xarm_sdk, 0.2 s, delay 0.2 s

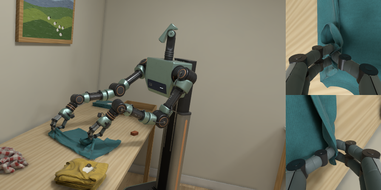R 794 -102 49, 63 20 -75, 72 23 66, 0, tips 0 -5 142, 12 9 145, -12 8 145. L 656 160 79, 56 -19 -81, -83 -21 -52, 0, tips 0 5 144, 12 -7 147, -12 -6 146. Base. Camera 1249 1505 646, -55 -81 -19, -84 54 12
right.set_servo_cartesian([793.6, -102.4, 48.9, 138.6, -0.3, 107.7])
right.set_gripper_position(0)
right.move_thumb(0.0, -5.3, 141.8)
right.move_index(11.5, 8.6, 145.3)
right.move_middle(-11.5, 8.0, 144.7)
left.set_servo_cartesian([655.9, 159.6, 79.0, -147.3, -15.8, -85.9])
left.set_gripper_position(0)
left.move_thumb(0.0, 4.7, 143.8)
left.move_index(11.5, -7.3, 146.7)
left.move_middle(-11.5, -6.1, 146.1)
base.move(0.0, 0.0, 0.0)

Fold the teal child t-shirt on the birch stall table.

right.set_servo_cartesian([786.3, -105.8, 40.0, 139.8, 0.2, 107.3])
right.move_thumb(0.0, 11.0, 132.1)
right.move_index(11.5, -8.0, 137.2)
right.move_middle(-11.5, -7.2, 136.9)
left.set_servo_cartesian([636.0, 153.3, 56.5, -148.0, -18.6, -87.3])
left.move_thumb(0.0, -4.2, 139.5)
left.move_index(11.5, 2.4, 142.4)
left.move_middle(-11.5, 1.7, 142.8)
base.move(0.2, 0.1, 0.0)
